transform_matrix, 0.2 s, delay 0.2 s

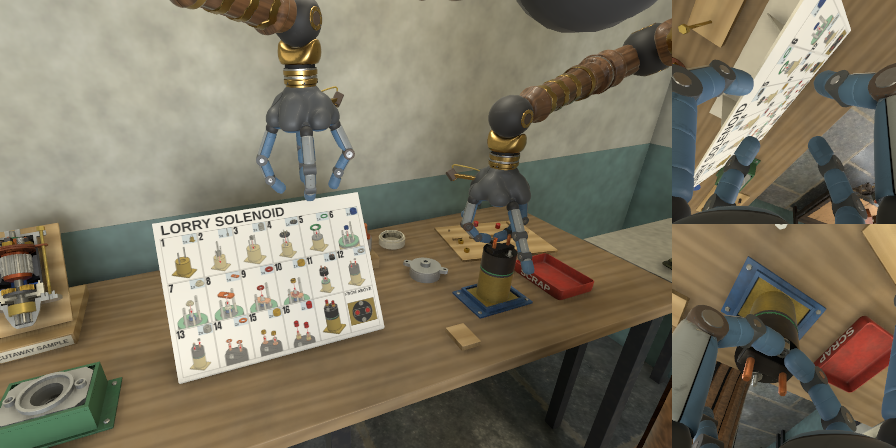R 438 -28 141, -1 -1 -100, -18 -98 1, 8, tips 0 -13 162, 137 0 166, 1 14 163, -139 0 163. L 505 384 319, 0 0 -100, -17 -99 0, 83, tips 0 51 179, 52 0 179, 0 -51 178, -52 0 179. Base. Camera -191 553 569, 86 -28 -43, -32 -95 -3
right matrix: 0.984 -0.179 -0.008 0.438 -0.179 -0.984 -0.012 -0.028 -0.006 0.013 -1.000 0.141; gripper: 0.008; thumb: 0.000 -0.013 0.162; index: 0.137 0.000 0.166; middle: 0.001 0.014 0.163; ring: -0.139 0.000 0.163
left matrix: 0.986 -0.167 0.000 0.505 -0.167 -0.986 0.001 0.384 -0.001 -0.001 -1.000 0.319; gripper: 0.083; thumb: 0.000 0.051 0.179; index: 0.052 0.000 0.179; middle: 0.000 -0.051 0.178; ring: -0.052 0.000 0.179
base: 0.000 0.000 0.000

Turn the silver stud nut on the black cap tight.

right matrix: 0.902 -0.430 -0.019 0.438 -0.431 -0.902 -0.034 -0.027 -0.002 0.039 -0.999 0.141; gripper: 0.009; thumb: 0.000 -0.014 0.162; index: 0.141 0.000 0.162; middle: 0.001 0.015 0.163; ring: -0.140 0.000 0.162
left index: 0.051 0.000 0.179
